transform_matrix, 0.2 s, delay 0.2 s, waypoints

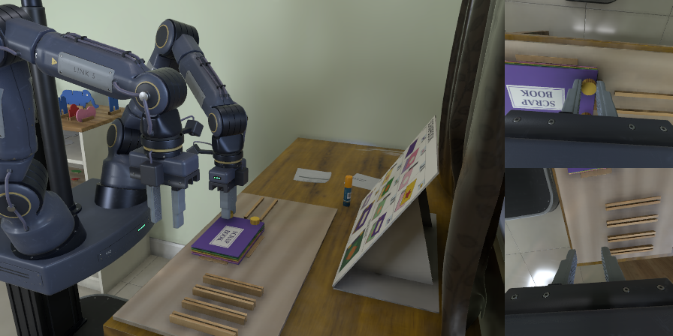R 459 -238 160, -1 0 -100, 100 -6 -1, 36. L 457 31 49, 0 0 -100, 2 100 0, 21. Base. Camera 838 -817 510, -33 88 -35, 93 36 1
right matrix: 0.056 0.998 -0.008 0.459 0.998 -0.056 -0.003 -0.238 -0.004 -0.008 -1.000 0.160; gripper: 0.036
left matrix: -1.000 0.019 0.001 0.457 0.019 1.000 -0.003 0.031 -0.002 -0.003 -1.000 0.049; gripper: 0.021
base: 0.000 0.000 0.000

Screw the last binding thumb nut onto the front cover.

right matrix: 0.059 0.998 -0.006 0.459 0.998 -0.059 -0.004 -0.238 -0.005 -0.006 -1.000 0.160
left matrix: -0.950 0.311 0.000 0.457 0.311 0.950 -0.004 0.030 -0.001 -0.004 -1.000 0.047; gripper: 0.000
